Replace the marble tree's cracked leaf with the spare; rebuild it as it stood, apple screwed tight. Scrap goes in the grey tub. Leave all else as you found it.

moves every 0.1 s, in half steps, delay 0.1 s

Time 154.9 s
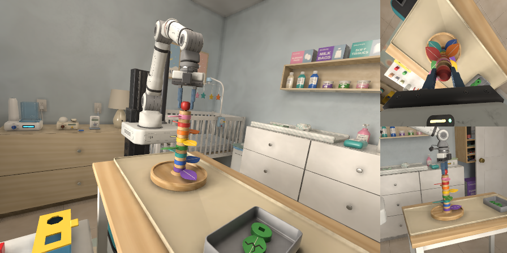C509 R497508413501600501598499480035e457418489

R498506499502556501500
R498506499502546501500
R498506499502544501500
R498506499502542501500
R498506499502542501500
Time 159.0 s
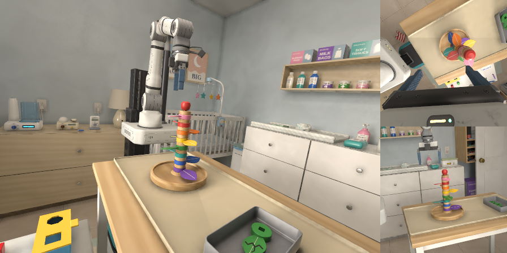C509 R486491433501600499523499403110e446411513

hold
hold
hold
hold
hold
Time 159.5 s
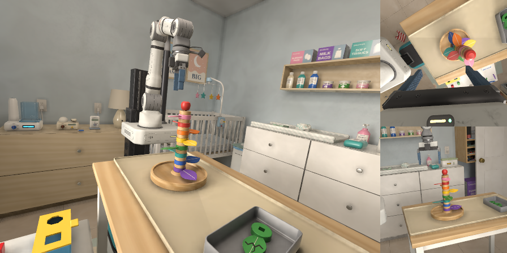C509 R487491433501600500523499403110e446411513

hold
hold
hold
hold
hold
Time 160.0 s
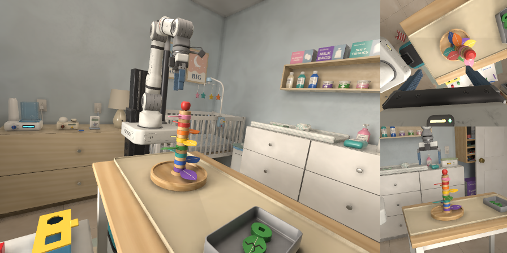C509 R487491432501600500523499403110e446411513

done
